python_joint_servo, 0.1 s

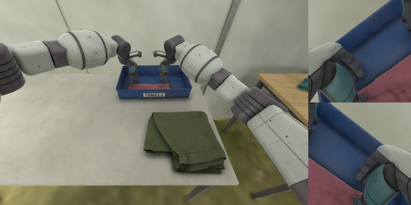R joints 97 20 -58 67 50 -81 31, 926 -67 51, -25 -1 -97, 96 13 -25, 36, tips 21 30 153, 30 86 155, 6 86 154. L joints 119 30 -101 71 79 -60 42, 920 138 50, -25 -1 -97, -97 7 25, 44, tips 21 -26 153, 30 -90 155, 6 -90 154. Torso joints 392. Base. Head 0 46. Camera 231 0 544, 70 0 -72, 0 -100 0
right.servo_j([1.688, 0.347, -1.009, 1.174, 0.865, -1.413, 0.534])
right.gripper.move(0.036)
right.move_thumb(0.021, 0.030, 0.153)
right.move_index(0.030, 0.086, 0.155)
right.move_middle(0.006, 0.086, 0.154)
left.servo_j([2.086, 0.531, -1.767, 1.239, 1.383, -1.044, 0.728])
left.gripper.move(0.044)
left.move_thumb(0.021, -0.026, 0.153)
left.move_index(0.030, -0.090, 0.155)
left.move_middle(0.006, -0.090, 0.154)
torso.move(0.392)
base.move(0.000, 0.000, 0.000)
head.move(0.000, 0.801)

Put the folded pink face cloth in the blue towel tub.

right.servo_j([1.698, 0.351, -1.003, 1.188, 0.865, -1.426, 0.538])
right.gripper.move(0.047)
right.move_thumb(0.021, 0.026, 0.153)
right.move_index(0.030, 0.090, 0.155)
right.move_middle(0.006, 0.090, 0.154)
left.servo_j([2.098, 0.538, -1.759, 1.253, 1.378, -1.055, 0.734])
left.gripper.move(0.048)
left.move_thumb(0.021, -0.024, 0.153)
left.move_index(0.030, -0.092, 0.155)
left.move_middle(0.006, -0.092, 0.154)
head.move(0.002, 0.801)
